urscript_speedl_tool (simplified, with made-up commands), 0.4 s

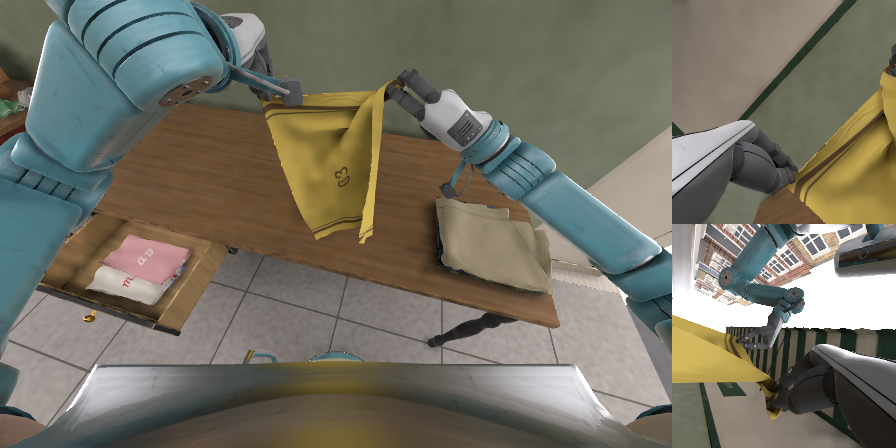R 97 166 372, -56 -8 83, -61 -64 -47, 0, tips 18 42 125, 22 53 126, 3 44 122. L -108 168 370, 0 87 49, 0 49 -87, 0, tips 15 -44 124, 22 -50 126, 4 -46 125. Base. Head 0 55. Camera 1412, 0 82 57, 100 0 0

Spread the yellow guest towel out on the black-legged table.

right: speedl(in_tool([0.019, -0.015, -0.004, 0.00, 0.00, 0.00]), a=5)
right: rq_move(255)
right: set_thumb([0.000, 0.000, 0.000])
right: set_index([0.000, 0.000, 0.000])
right: set_middle([0.000, 0.000, 0.000])
left: speedl(in_tool([0.000, 0.014, 0.021, 0.00, 0.00, 0.00]), a=5)
left: rq_move(255)
left: set_thumb([0.000, 0.000, 0.000])
left: set_index([0.000, 0.000, 0.000])
left: set_middle([0.000, 0.000, 0.000])
set_base([0.000, 0.000, 0.000])
set_head([0.00, 0.00])
